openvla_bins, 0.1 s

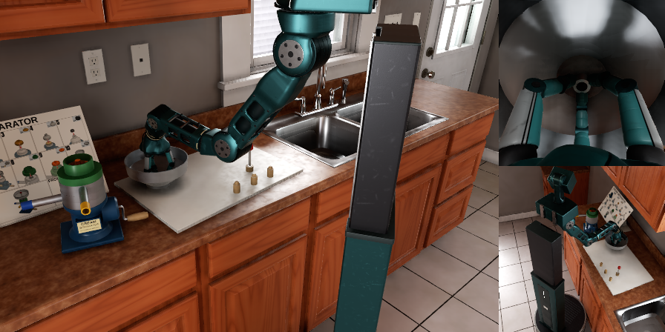R -312 30 1457, -1 89 46, 58 38 -72, 19, tips 0 -18 151, 16 9 151, -14 8 150. Base. Camera 752, 1 -89 -46

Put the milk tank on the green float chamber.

128 128 128 128 128 128 7 128 128 128 128 128 128 128 128 128 128 128 128
